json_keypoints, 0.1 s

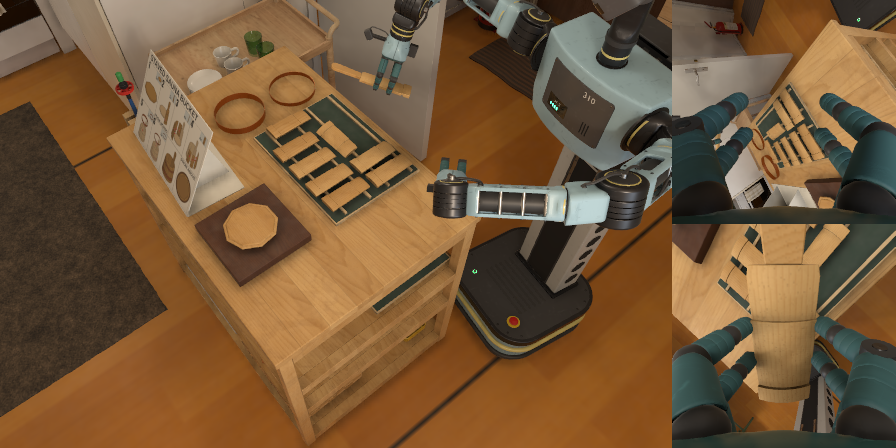R 429 -366 291, 34 4 -94, -59 -77 -25, 50, tips 19 -33 131, 19 34 131, -19 34 131, -19 -34 131. L 481 24 307, -47 -55 -69, 42 54 -73, 61, tips 19 39 131, 19 -39 131, -19 -39 131, -19 38 131. Base. Camera 1043 643 1328, -23 -52 -82, -89 46 -5
{"right": {"points": [387.9, -370.3, 403.2, 450.0, -338.8, 299.3, 408.2, -392.7, 281.9], "thumb": [18.7, -33.0, 130.8], "index": [18.6, 33.6, 131.1], "middle": [-18.6, 33.9, 131.3], "ring": [-18.6, -33.9, 131.1]}, "left": {"points": [537.7, 90.4, 389.2, 498.1, 45.9, 277.4, 464.2, 1.8, 336.5], "thumb": [18.6, 38.6, 131.0], "index": [18.6, -38.7, 130.9], "middle": [-18.6, -38.7, 130.9], "ring": [-18.6, 38.5, 130.9]}, "base": [0.0, 0.0, 0.000]}

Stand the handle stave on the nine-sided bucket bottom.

{"right": {"points": [377.5, -306.6, 399.3, 437.9, -270.0, 298.4, 412.6, -316.5, 281.7], "thumb": [18.7, -30.0, 130.4], "index": [18.6, 28.0, 130.4], "middle": [-18.6, 28.3, 130.6], "ring": [-18.6, -29.3, 130.5]}, "left": {"points": [535.9, 87.7, 384.7, 496.5, 43.1, 272.7, 462.4, -1.2, 332.1], "thumb": [18.6, 38.8, 131.0], "index": [18.6, -39.0, 130.9], "middle": [-18.6, -39.0, 130.9], "ring": [-18.6, 38.8, 130.9]}, "base": [0.0, -0.1, 0.000]}
